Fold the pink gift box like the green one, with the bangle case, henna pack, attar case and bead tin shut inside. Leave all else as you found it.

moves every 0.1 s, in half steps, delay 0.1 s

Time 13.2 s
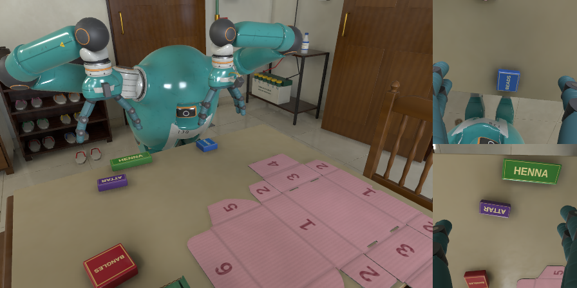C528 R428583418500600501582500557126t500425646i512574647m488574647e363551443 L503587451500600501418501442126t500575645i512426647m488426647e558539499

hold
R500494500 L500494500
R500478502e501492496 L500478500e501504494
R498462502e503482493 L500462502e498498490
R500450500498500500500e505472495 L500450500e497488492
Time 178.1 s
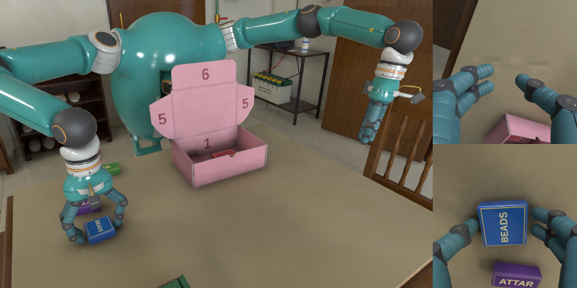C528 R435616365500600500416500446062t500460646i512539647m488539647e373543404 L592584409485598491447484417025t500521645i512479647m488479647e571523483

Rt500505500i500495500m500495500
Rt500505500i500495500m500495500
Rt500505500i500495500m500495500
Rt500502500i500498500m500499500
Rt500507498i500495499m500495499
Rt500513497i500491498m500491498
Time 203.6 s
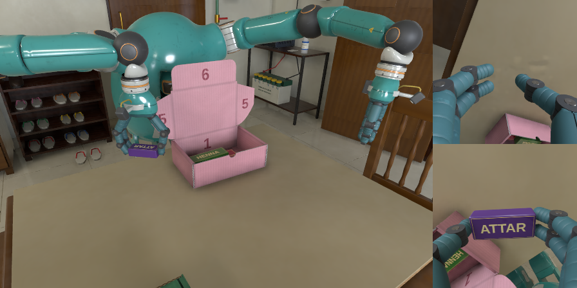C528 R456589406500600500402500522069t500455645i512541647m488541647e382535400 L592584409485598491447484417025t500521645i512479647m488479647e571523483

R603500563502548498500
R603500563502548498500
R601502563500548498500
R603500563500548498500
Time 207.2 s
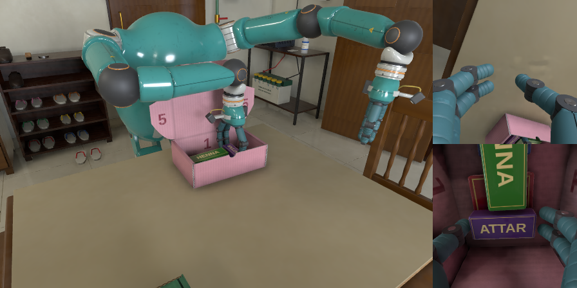C528 R510610440500600500452500588082t500450646i512549647m488549647e445549402 L592584409485598491447484417025t500521645i512479647m488479647e571523483

R500458500
R500434500
R493422493500496500500
R482426479500488500500
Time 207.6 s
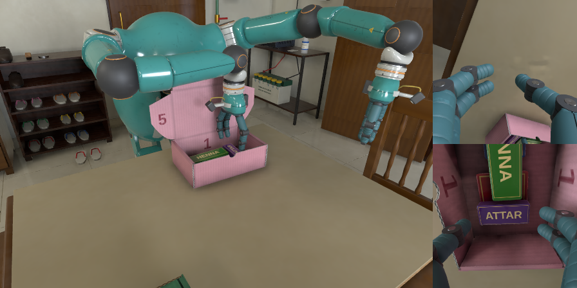C528 R510599440501600500452501588082t500450646i512549647m488549647e445544402 L592584409485598491447484417025t500521645i512479647m488479647e571523483

R468442457500478498500
R449464434499466496500
R436482418499456494500
R431490411499452494500
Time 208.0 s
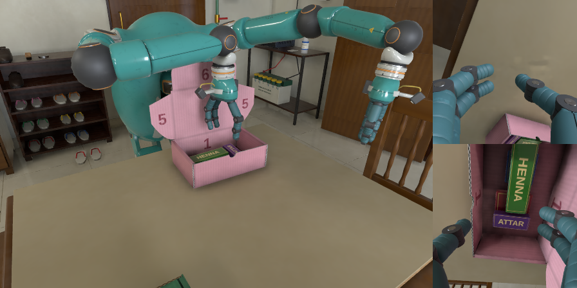C528 R502588430503600500436502577082t500450646i512549647m488549647e435538398 L592584409485598491447484417025t500521645i512479647m488479647e571523483

R431490411501452494500
R431490411501452494500
R431492411499452492500
R431492411499452492500
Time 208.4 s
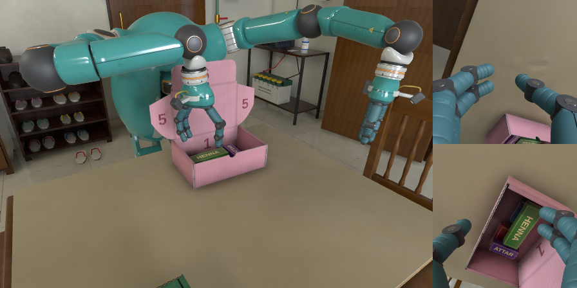C528 R487586410509600502413507550082t500450646i512549647m488549647e412538394 L592584409485598491447484417025t500521645i512479647m488479647e571523483

R431490411499452494500
R431490411499452494500
R433490410499450494500e432486516
R431490411499450494500e444488516
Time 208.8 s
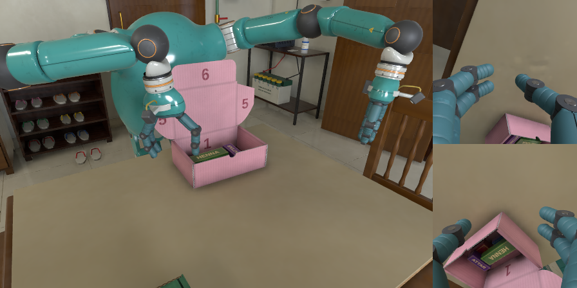C528 R472584391514599506402512517082t500450646i512549647m488549647e393538397 L592584409485598491447484417025t500521645i512479647m488479647e571523483

R447490432499462494500
R476496466499480496500
hold
hold
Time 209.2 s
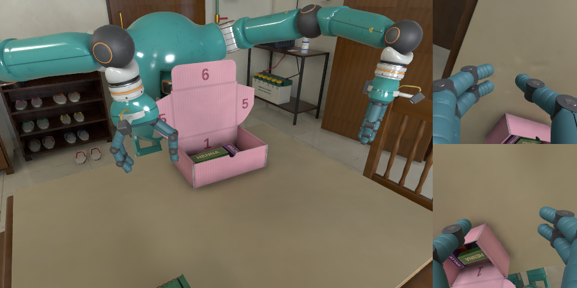C528 R464583379516598509402516495082t500450646i512549647m488549647e384536399 L592584409485598491447484417025t500521645i512479647m488479647e571523483

R500500502
B495500499
B483501496
B467503492
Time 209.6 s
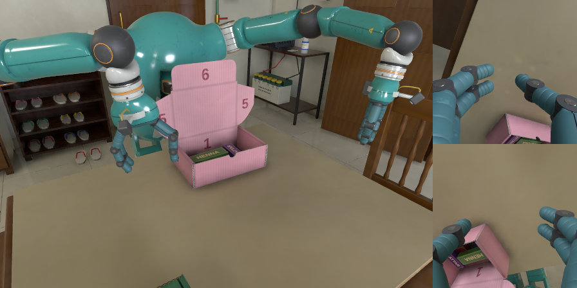C528 R463583380516598509401516495082t500450646i512549647m488549647e384536400 L591585409485598491447484417025t500521645i512479647m488479647e570523483

B456504490
B453505490
B460504491
B475502494
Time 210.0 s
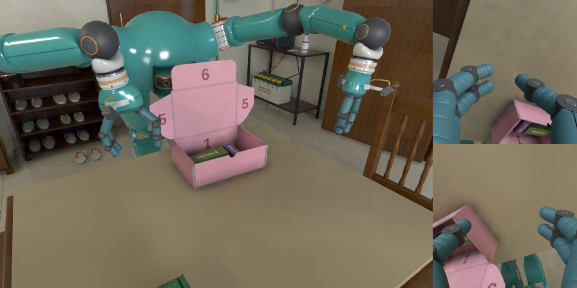C528 R451582398516598507401516498082t500450646i512549647m488549647e374536416 L580583423485598491445484418025t500521645i512479647m488479647e562523495

hold
hold
hold
hold
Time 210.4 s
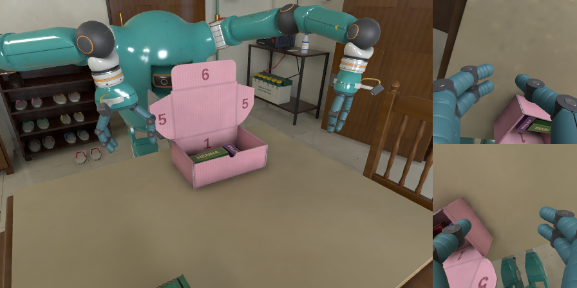C528 R448583400516598508401516498082t500450646i512549647m488549647e369536423 L578584425485598491444484419025t500521645i512479647m488479647e559523500

hold
hold
hold
hold
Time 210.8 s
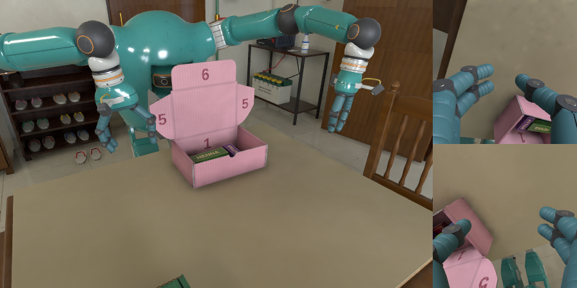C528 R448583400516598508401516498082t500450646i512549647m488549647e370536423 L577584425485598491444484419025t500521645i512479647m488479647e559523499

hold
R501482508514510499500t500502500i500498500m500498500 L465502496505486503500i500501500m500501500
R501466514529522501500t500511500i500490500m500490500 L431506492507474507500
R501460518533526500500t500512500i500489500m500489500 L415506489510468508500
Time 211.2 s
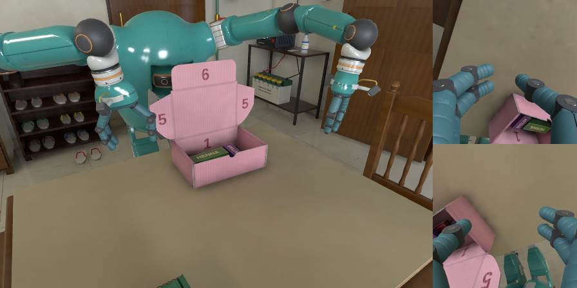C528 R449580402517598514401516505080t500451646i512548647m488548647e370536423 L573584424483598492450485415025t500521645i512479647m488479647e559523500

R502462520533526500500i500488500m500489500 L417508491510468510500
R502460520535526502500t500508500i500488500m500488500 L415508491510468510500
R501462518535526502500t500511500i500488500m500488500 L417506491510468508500
R501462518533526500500t500512500i500488500m500488500 L417506491510468508500
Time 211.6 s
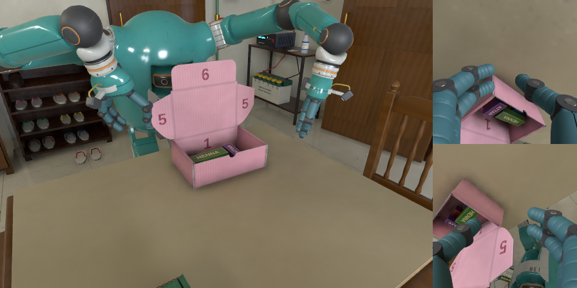C528 R449571406521592534404511527052t500464646i512533647m488533647e373535422 L555586422479598494473488405024t500521645i512480647m488480647e557519499

R502464520533528500500t500512500i500489500m500489500 L417508491510468510500e479486487
R500468522534528498500t500506500i500494500m500494500 L417508491510468510500
R501476526534526496500t500505500i500495500m500495500 L417506491510468508500
R500484533533526492500t500504499i500496499m500496499 L417506491510468508500
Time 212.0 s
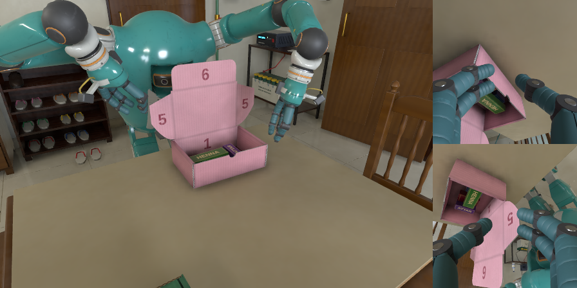C528 R449564411530581550412503548029t500476646i512522647m488522647e372535422 L537588420474596496497495400024t500521645i512480647m488480647e553516497

R501488538531526490500t500502500i500498500m500498500 L417506491510468510500
R499496541530526488500 L417508491510468510500
R500500543530526486500 L417508491508468511500
R500502545532526484500 L419510488508468509500
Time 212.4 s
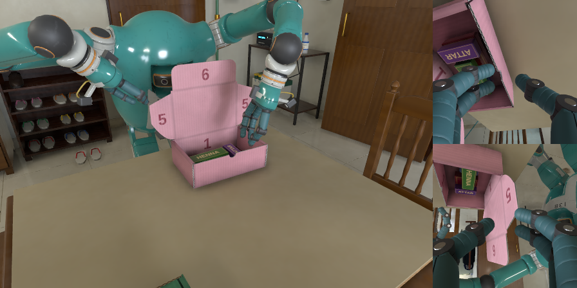C528 R450562419546565560423496564024t500479646i512520647m488520647e363536426 L519589418468595496521502402024t500521645i512480647m488480647e548515493

R500502547532526484500 L423514488508468511500
R502502546530526484500 L434522485506472509500
R508502543530526484500 L453530486503480508500
R515506538529526483500 L474536490501488506500e488514488
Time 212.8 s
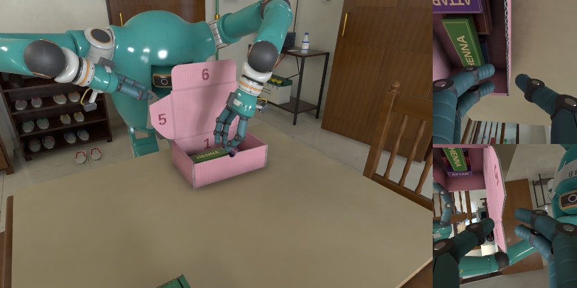C528 R451561429565545561436488576024t500479646i512520647m488520647e351536433 L503593416464593493541509409024t500521645i512480647m488480647e543515489

R522508533527526481500 L493540495
R530508529524526477500 L500538500500500500500
R533508523522524478500 L502536500
R521506513516514487500 L500524500
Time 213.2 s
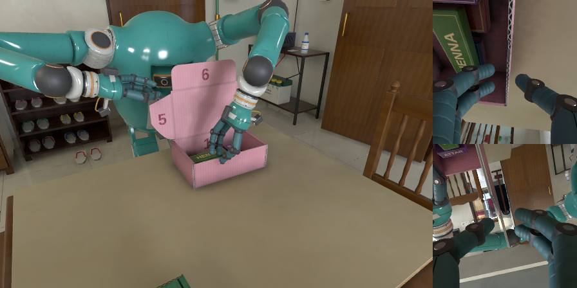C528 R456562436581523554450481584024t500479646i512520647m488520647e344536439 L501601415462592492544510411024t500521645i512480647m488480647e541519487

hold
hold
hold
hold
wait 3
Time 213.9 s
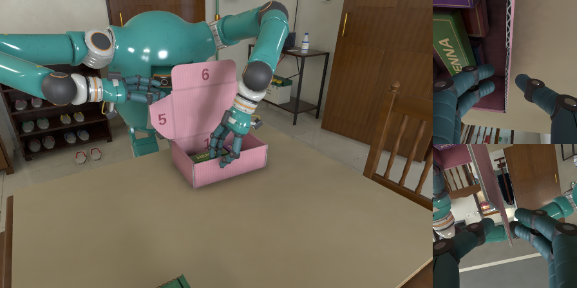C528 R458563436584517551452479585024t500479646i512520647m488520647e343537439 L501603415462592492543510410024t500521645i512480647m488480647e541521486

hold
R509500503502500502500 L502500500t500496500i500506500m500505500
R516500507e510502490
R520502509505500503500 L502502500t500496500i500506500m500505500
R520500509505498503500 L502502498t500496501i500506500m500505500
R518502509505498503500 Lt500496501i500506500m500505500
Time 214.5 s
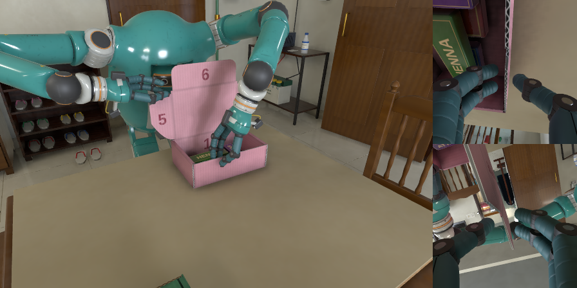C528 R461563438584517552452477585024t500479646i512520647m488520647e345538438 L501603415462592492544510410016t500518645i512485647m488484647e541521486

R518500509505498503500 Lt500495500i500506500m500505500
R518500509505498503500 Lt500494500i500506500m500505500
R520498509505500503500 Lt500494500i500506500m500505500
R518500509509500506500 L500504500t500494500m500506500
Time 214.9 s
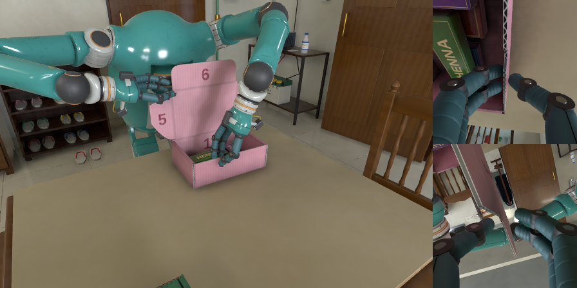C528 R465563440582517554451472583024t500479646i512520647m488520647e348541435 L502603414462592492544510410004t500512646i512492647m488490647e541521486

R518500507514498512500 L500508500t500495498i500505498m500503499
R517500503526498520500 L500518500t500487493i500512494m500509495
R514500501540498529500 L500524502t500480488i500518490m500516491
R512500500550500540500 L500522502t500478487i500520489m500517491
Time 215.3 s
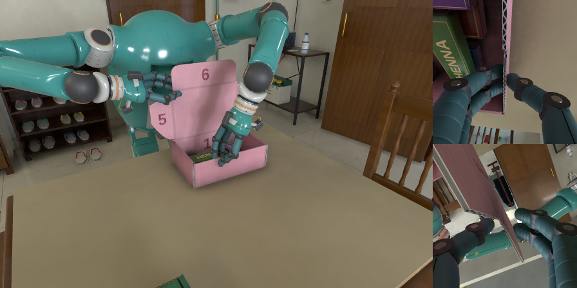C528 R469563441580518557454459578024t500479646i512520647m488520647e352542432 L501604414462592491544509411000t500508645i512493647m488493647e541522486

R511500496555500545500 Lt500480488
R512498490558502549500
R514498485556502549500
R514498485554502551500
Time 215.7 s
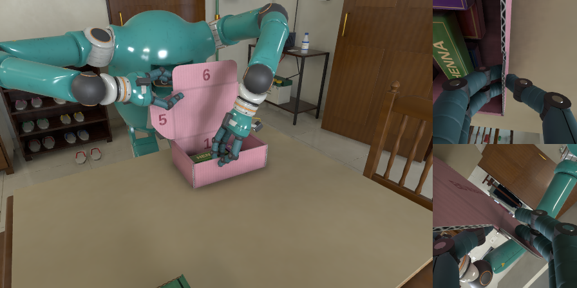C528 R471563441574518564473420554024t500478646i512520647m488520647e358542428 L501605414462592491544509411000t500507644i512493646m488493646e541522486

R514502485554502553500m500499499
R516504485552500554500e541490480
R516508485551498556500t500503499m500496498e547490479
R514512487551498558500m500494498e545492482
